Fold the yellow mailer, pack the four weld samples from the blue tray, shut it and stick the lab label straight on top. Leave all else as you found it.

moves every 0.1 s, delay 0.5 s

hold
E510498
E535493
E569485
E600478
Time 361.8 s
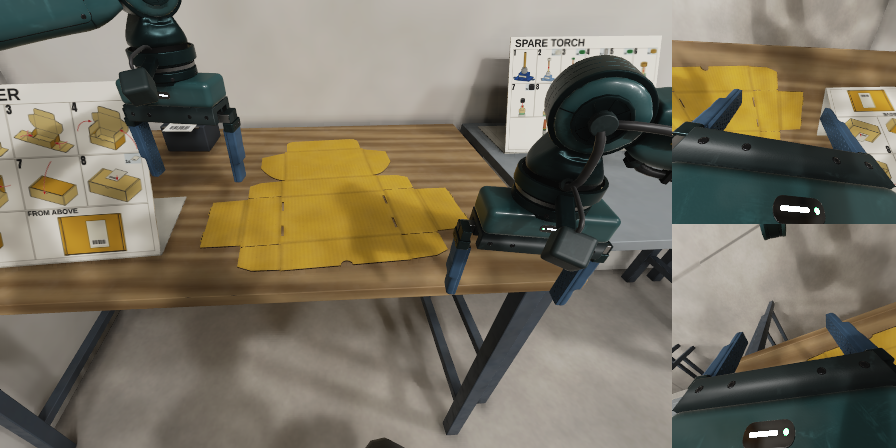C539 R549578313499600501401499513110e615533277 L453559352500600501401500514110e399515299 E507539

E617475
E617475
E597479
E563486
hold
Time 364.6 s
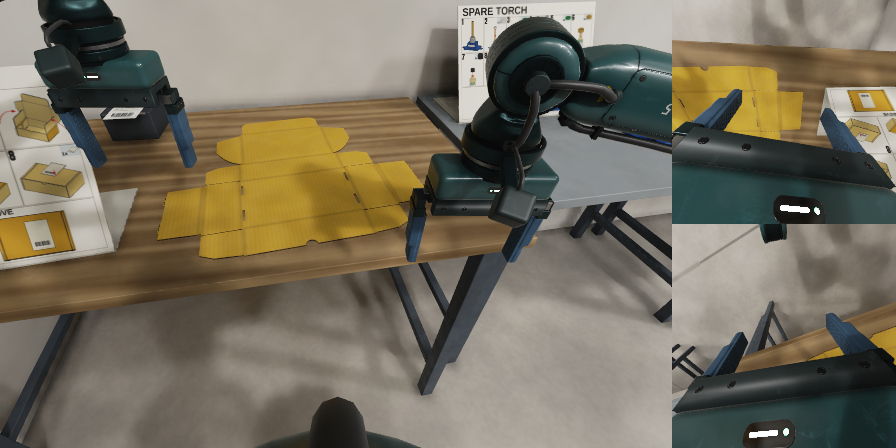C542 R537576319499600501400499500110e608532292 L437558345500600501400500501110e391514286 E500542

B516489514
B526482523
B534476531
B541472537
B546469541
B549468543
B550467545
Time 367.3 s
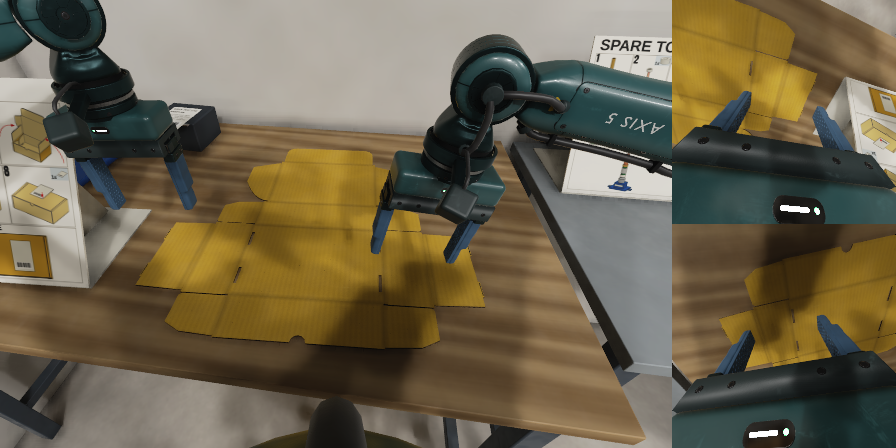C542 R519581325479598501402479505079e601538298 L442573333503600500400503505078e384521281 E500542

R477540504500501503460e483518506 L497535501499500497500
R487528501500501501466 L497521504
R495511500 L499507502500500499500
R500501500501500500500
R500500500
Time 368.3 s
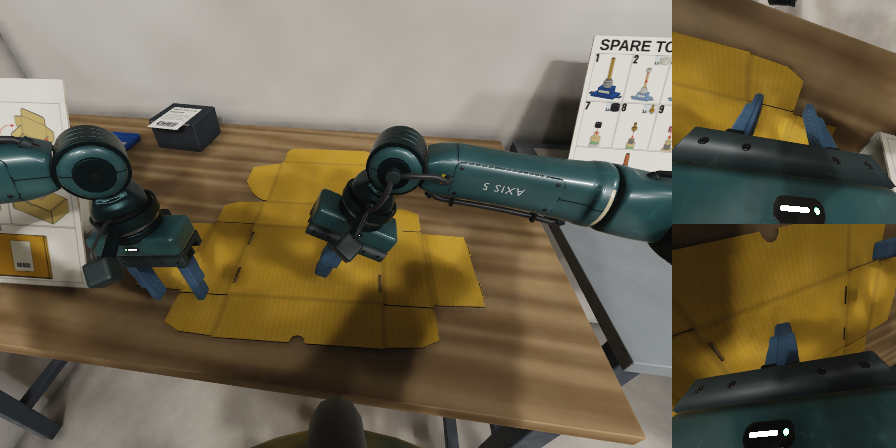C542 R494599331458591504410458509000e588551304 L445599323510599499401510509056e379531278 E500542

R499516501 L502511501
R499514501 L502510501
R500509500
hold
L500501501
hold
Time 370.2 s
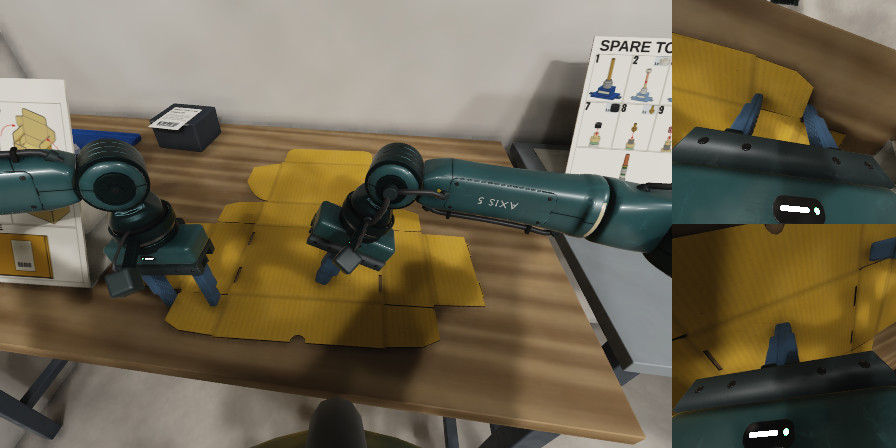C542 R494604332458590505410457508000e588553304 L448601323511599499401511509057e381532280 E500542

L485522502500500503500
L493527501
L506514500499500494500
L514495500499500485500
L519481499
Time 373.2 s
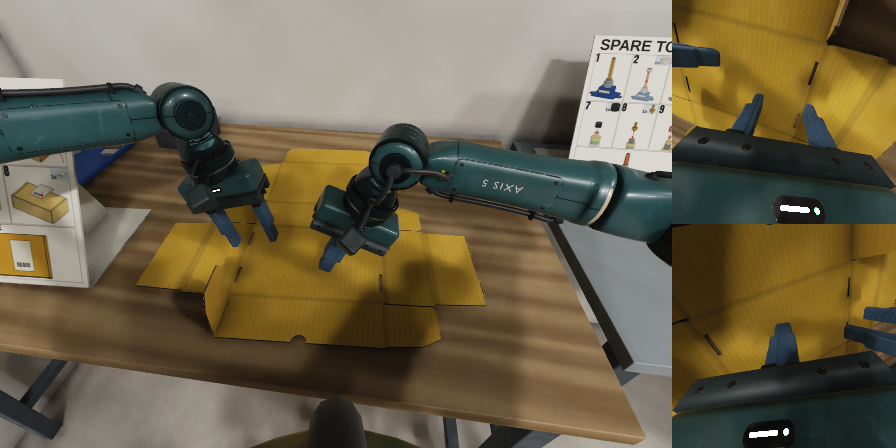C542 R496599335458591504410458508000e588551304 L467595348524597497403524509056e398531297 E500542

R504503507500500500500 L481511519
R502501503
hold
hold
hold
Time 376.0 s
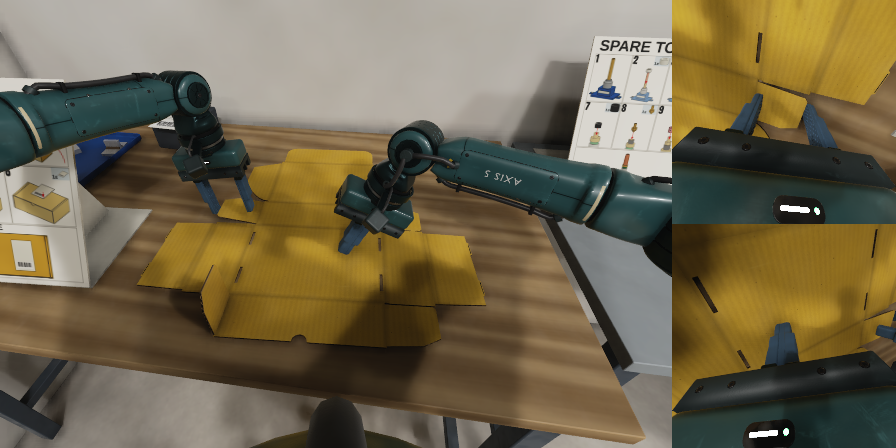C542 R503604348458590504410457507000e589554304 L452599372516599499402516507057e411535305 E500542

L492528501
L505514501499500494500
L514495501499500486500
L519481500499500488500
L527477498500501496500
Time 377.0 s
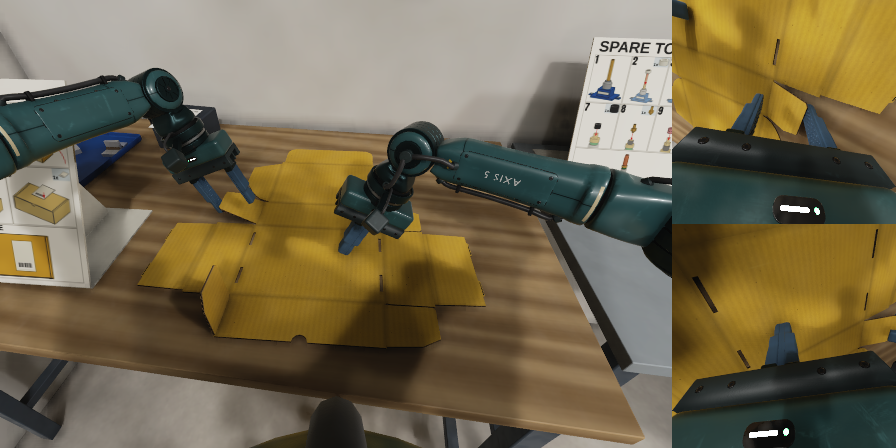C542 R503604348458591504410458507000e589554304 L456596371538592497408538507056e406539303 E500542

L526522499
L517521500
L509517500
L503510501
L501505500
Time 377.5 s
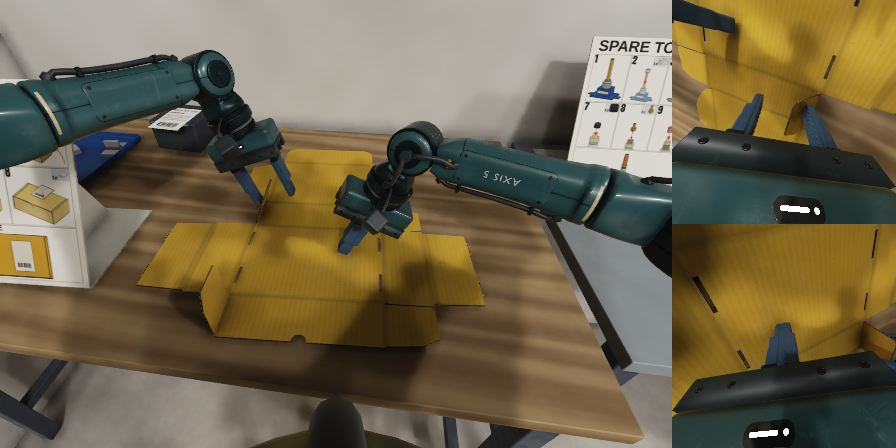C542 R503604348457590504410457507000e589554304 L477593369534594497406534508056e417535308 E500542

L500502501
hold
R500501501500500500500
hold
hold
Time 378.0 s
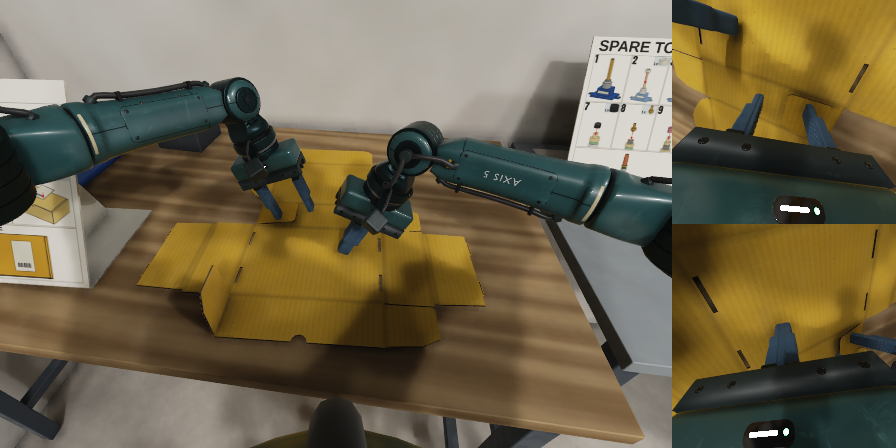C542 R503604348458590504410457507000e589554304 L482600369534594498406534508056e420539309 E500542

hold
R500500500
hold
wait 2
R500502500500500500540 L499501497500500500460
R500507500499500500540 L496496482500500500460
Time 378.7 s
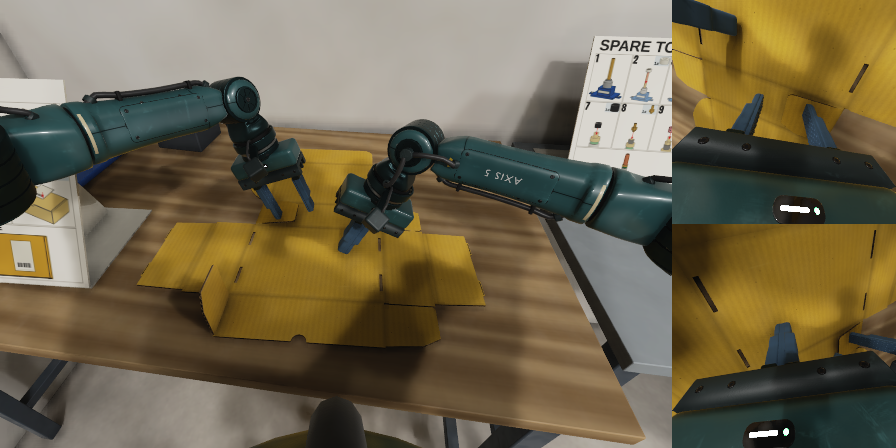C542 R503603348458590504410457507000e589553304 L482599369534594497406534508055e420539309 E500542

R500509499499500499540 L492492464500500500460
R505499495499500497540 L493491456501501498460
R511488490498500495539 L498494456501504497464e466492482
R521484480498500491500 L504496457502509495500
R528482470500500488500 L507497459504513494500
R531490464500500487500 L508500466504512495500
R531496463499500488500 L507503474503508497500
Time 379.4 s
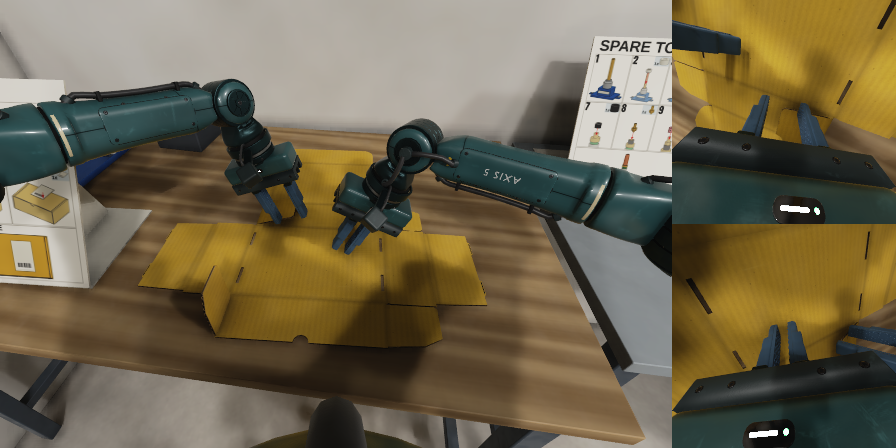C542 R502602348457590504410457506021e589553304 L480597359534594498406534508031e408536304 E500542

R530501462498500489500 L505504482501504498500
R529505461499500490500 L504505487
R531510464499500491500 L503506491
R531514469499500493500 L502506493
R520510482499500496500 L501504496
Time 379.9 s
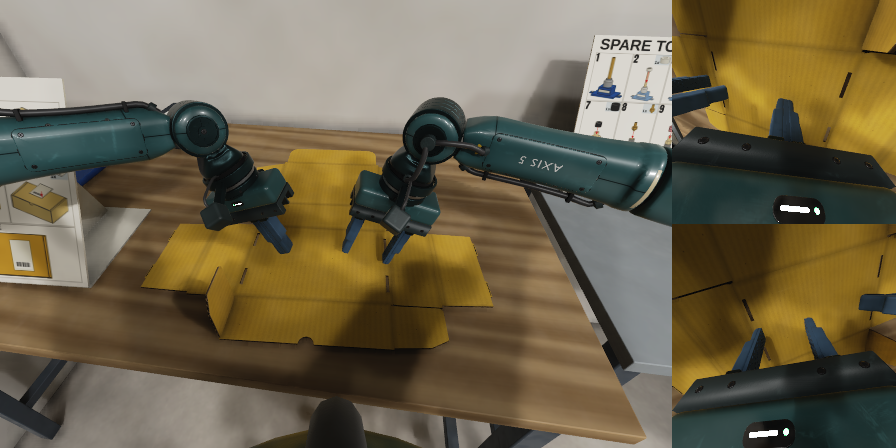C542 R514595334474596503404474507056e598545300 L482596338541591497412541526000e397536297 E500542

hold
hold
hold
hold
hold
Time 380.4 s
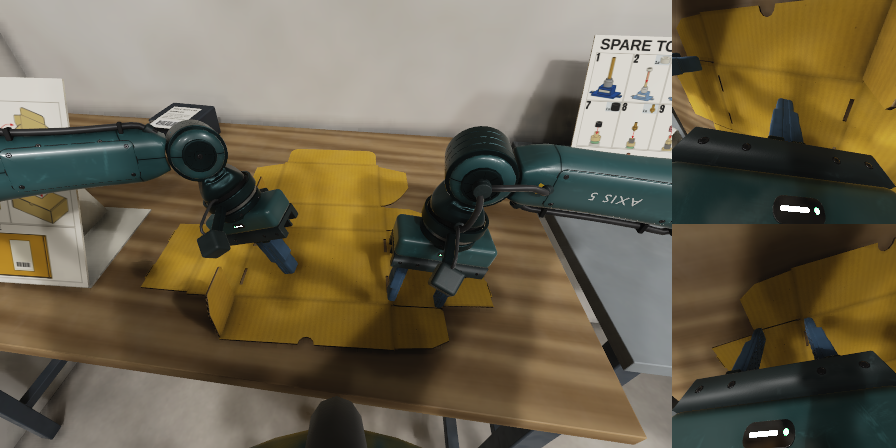C542 R530600316488599502401488508056e609545292 L484598333542590497413542528000e396537296 E500542

hold
R507500498 L507500498e506494504
R514500497 L513500497e510495507
R511501497 L511500497
R504501499 L504500499
hold
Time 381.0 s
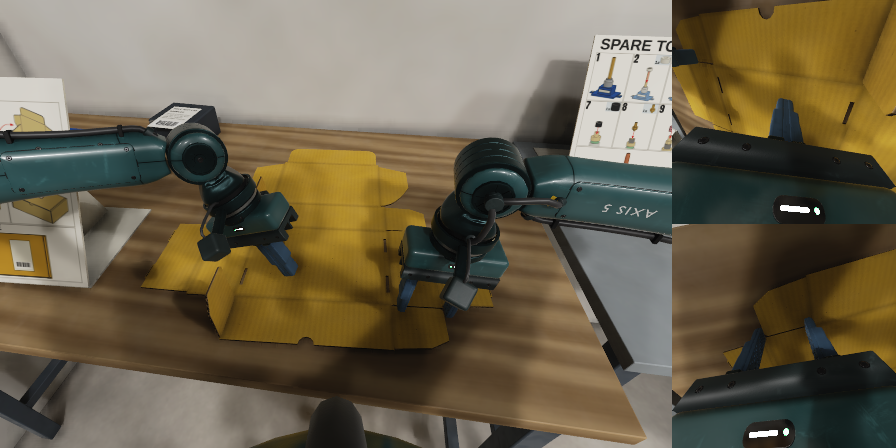C542 R530600315489599501401489508056e609545292 L484598332542590496413542528000e396537296 E500542

hold
hold
hold
hold
R499505500 L500507500
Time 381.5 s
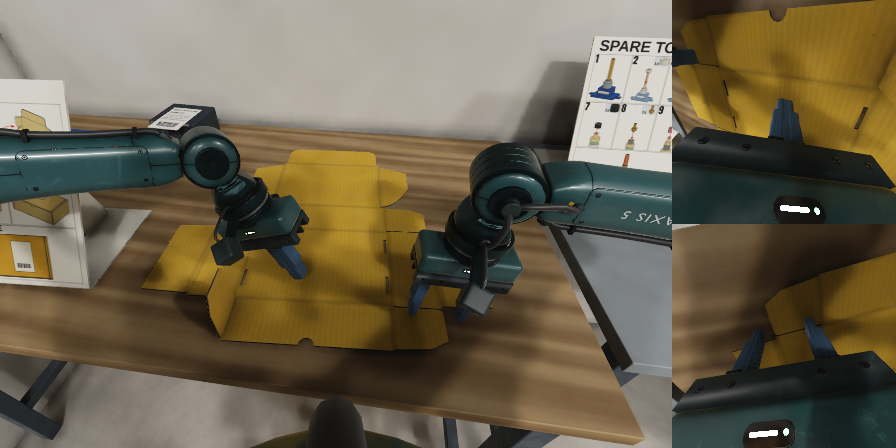C542 R534601314489599501401489508056e612545289 L488599331542590496413542528000e398537298 E500542

R499510500 L501513500
R499512500 L501516500
R499511499 L501515500
R500507499 L500510500
R500505500
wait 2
R496504500 L500509500
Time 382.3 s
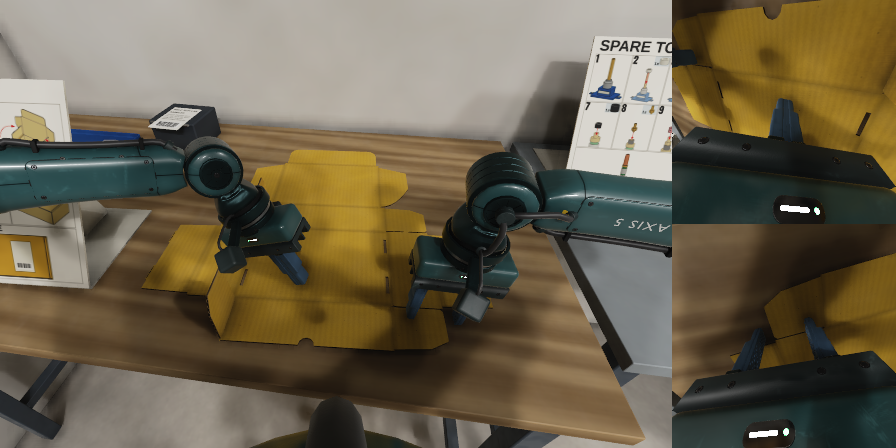C542 R534604315489599501401489508056e611547290 L488603332543590496413542528000e399539298 E500542

R493503500
R490502501 L500510500
R488501501
R491497501 L500511500
R495491501500500504500
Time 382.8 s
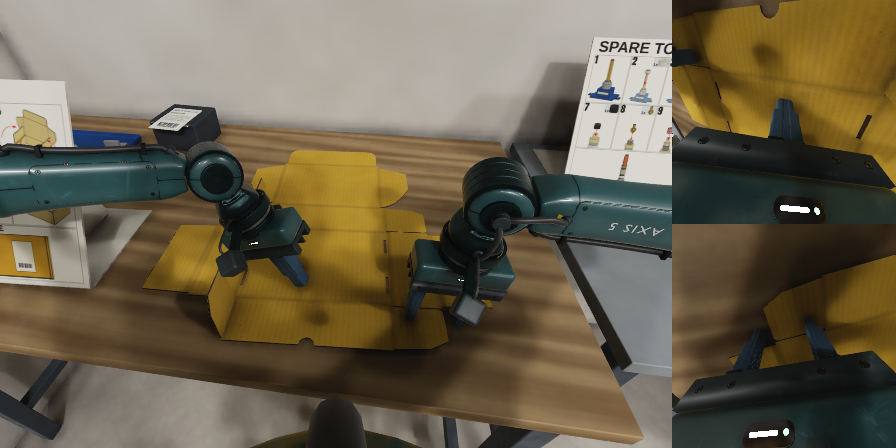C542 R534604315490600502401490508056e611547291 L488604332543590497414542528000e399539299 E500542

R494483501500500509500 L500511500500500501500
R491478501501500514500
R488476501501500516500
R488479501501499515500e512496488
R500493500500499508500
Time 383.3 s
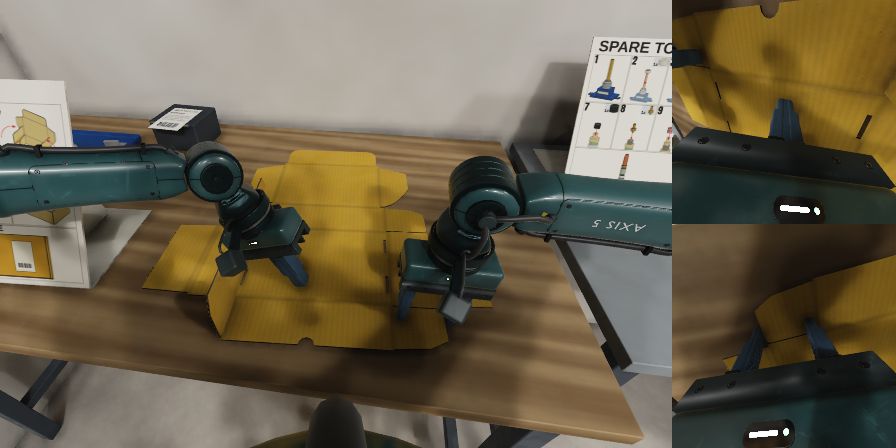C542 R531604315491600501401491508057e608547293 L488604332543590497414542528000e399539298 E500542

R513508499500500500500
R515521500500500496500
R507526501
R495514501500500506500
R486495502501501514500
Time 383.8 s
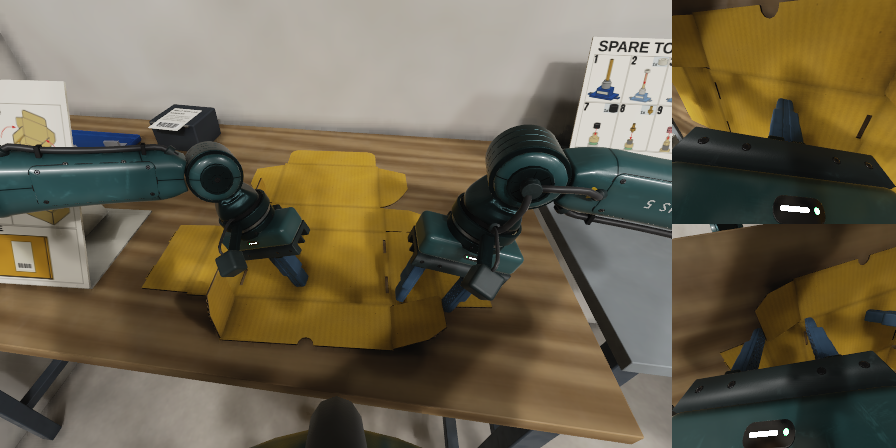C542 R528592315471596503405471507056e615544286 L488604332543590497413542528000e399539299 E500542

R481481503501501511500
R474475503500500505500
R467478503499499499500
R463485504499500496500
R461496504e464491532
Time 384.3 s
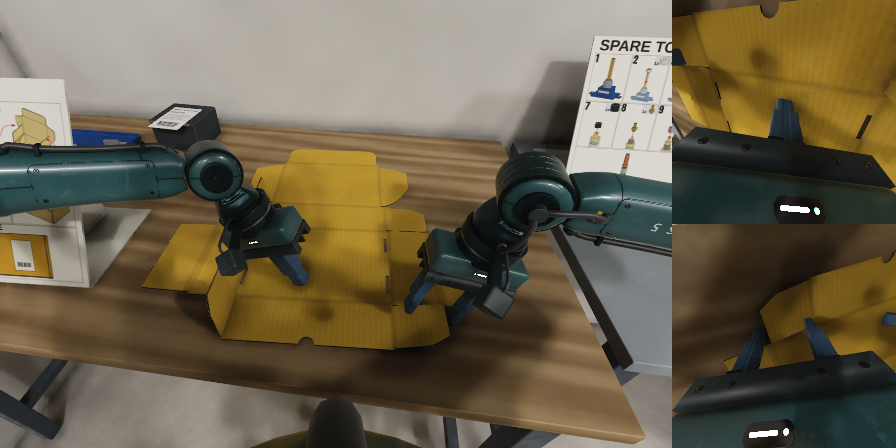C542 R531600315468595503405468507056e618548282 L488603332543590497414542528000e399539299 E500542

R461506504500500499500e467497526
R466516504e470506520
R474521504
R483521503
R491517502
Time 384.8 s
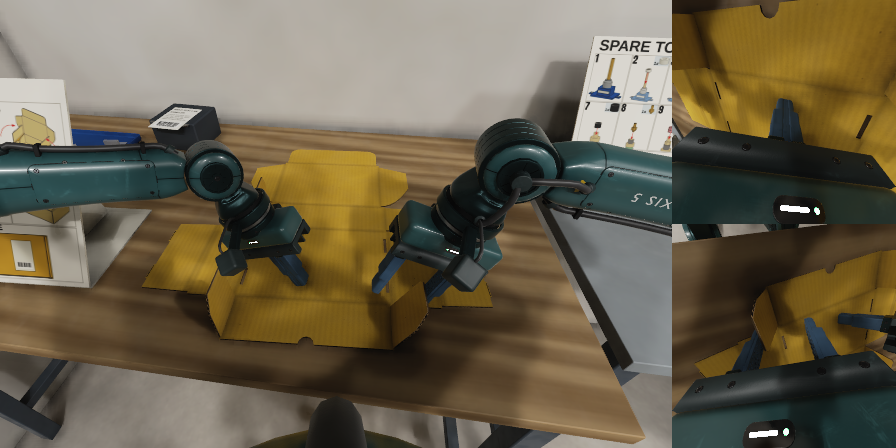C542 R516590316466594502406466508056e605544295 L488603332543590497414542528000e399539299 E500542

R497510501
hold
R499502500500500500500
hold
hold
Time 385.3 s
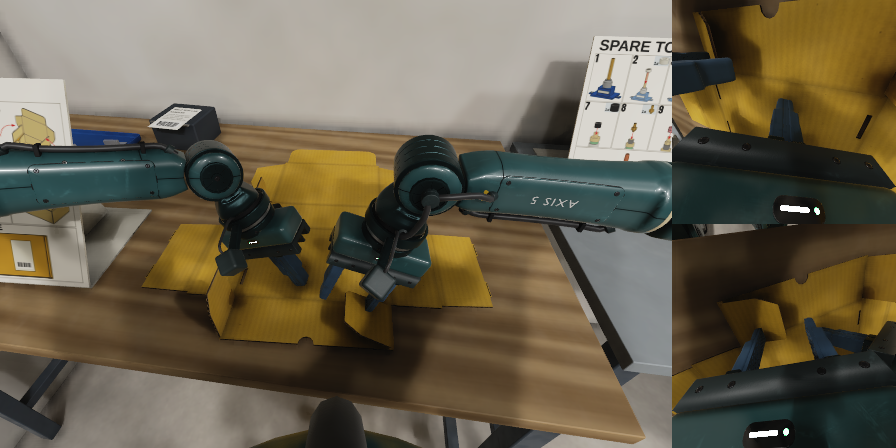C542 R502599317466594502406466507056e595548302 L488603332543590497414542528000e399539299 E500542

R504496519 L500510500
R509491536 L500509500
R519490544499500498500 L500500500
R526492541499500495500 L500492501
R529494539500500493500 L498487508
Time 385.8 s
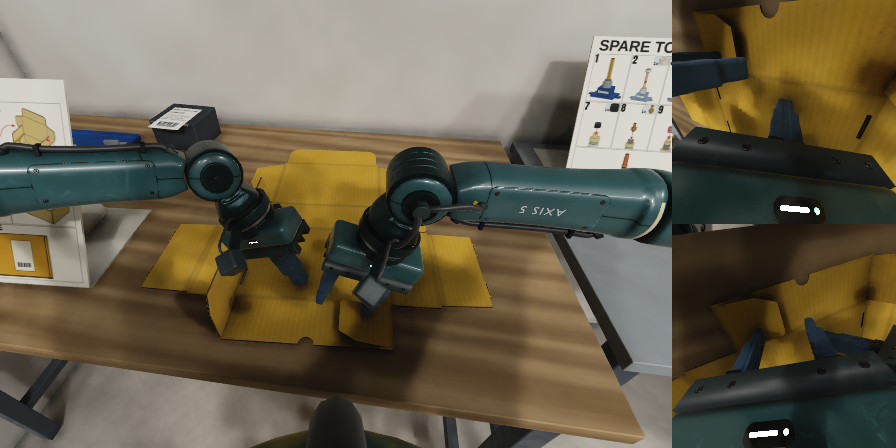C542 R502600317466594503406466507056e594548302 L488603332543590497414542528000e399539299 E500542

R530495537500500493500 L495487516
R531497537500500494500 L493491522e503496502
R531498537500500494500 L492495524e506497504
R532502535500500493500 L492498524
R534506533499500493500 L491502522
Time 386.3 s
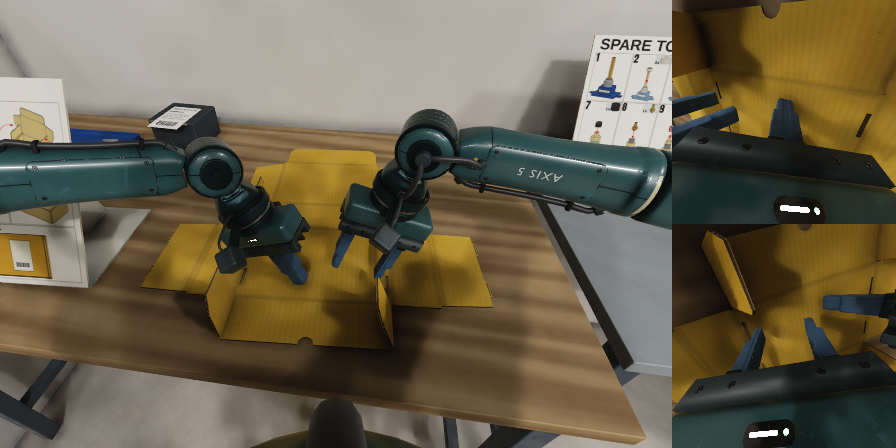C542 R510596335471596502405471508056e595545302 L488601332542591497413541528000e399538298 E500542

R535512531499500493500 L492503519
R533514526500500494500 L495503514
R521510515 L497503508
R508504506
R501501501
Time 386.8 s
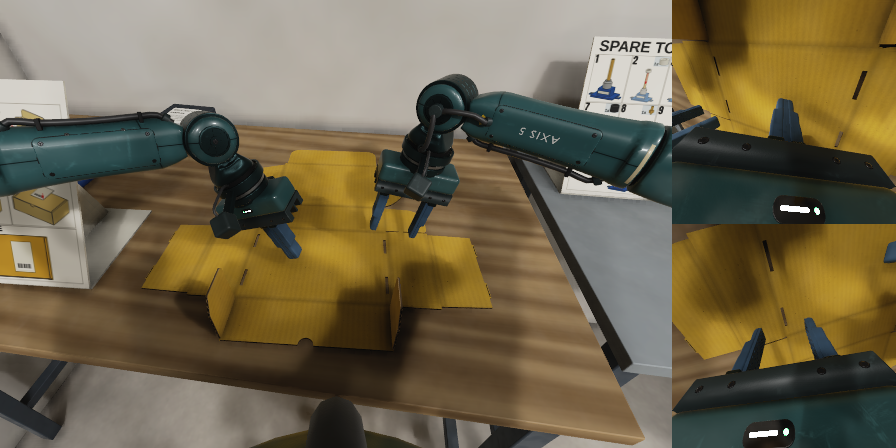C542 R527596354483598501402483508056e592543303 L484598344542591497413541528000e401538300 E500542

hold
hold
hold
hold
R499505501 L500507500
